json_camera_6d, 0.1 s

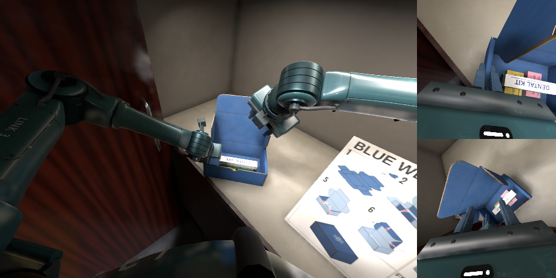R 148 -44 471, 0 20 98, 59 79 -16, 55. L 1 52 635, 14 18 97, 98 14 -16, 9. Base. Head 12 42. Camera 524, 0 -74 -67
{"right": {"position": [0.148, -0.044, 0.471], "rotation": [0.808, -0.577, 0.116, 0.589, 0.792, -0.162], "gripper": 0.055}, "left": {"position": [0.001, 0.052, 0.635], "rotation": [0.166, -0.974, 0.155, 0.977, 0.141, -0.162], "gripper": 0.009}, "base": [0.000, 0.000, 0.000], "head": [0.201, 0.739]}

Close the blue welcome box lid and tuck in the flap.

{"right": {"position": [0.144, -0.060, 0.464], "rotation": [0.887, -0.459, 0.050, 0.461, 0.877, -0.137], "gripper": 0.055}, "left": {"position": [0.001, 0.052, 0.635], "rotation": [0.166, -0.973, 0.158, 0.977, 0.140, -0.162], "gripper": 0.000}, "base": [0.000, 0.000, 0.000], "head": [0.201, 0.739]}
